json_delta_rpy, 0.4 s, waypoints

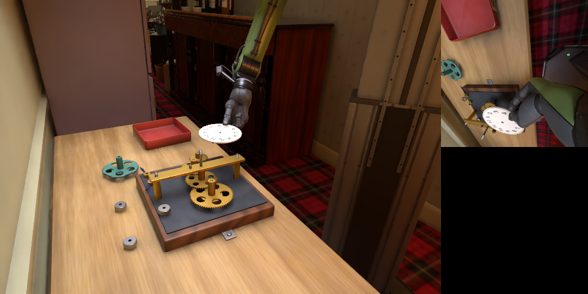R 159 -426 120, 98 16 -8, -7 -1 -100, 0, tips 15 41 123, 24 52 126, 6 53 125, -10 41 57. Base. Camera 851 -107 430, -81 -39 -44, -44 90 1

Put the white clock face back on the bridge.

{"arm": {"position": {"x": 82.5, "y": 8.5, "z": 38.3}, "rotation": {"roll": 0.0, "pitch": -0.2, "yaw": 0.7}, "thumb": {"thumb_x": 7.5, "thumb_y": 43.7, "thumb_z": -31.3}, "index": {"index_x": -7.8, "index_y": -25.8, "index_z": -14.9}, "middle": {"middle_x": -2.0, "middle_y": -22.3, "middle_z": -15.4}, "ring": {"ring_x": 0.0, "ring_y": 0.5, "ring_z": -0.5}}, "base": {"forward": 0.1, "left": 0.0, "turn_left": 0.0}}
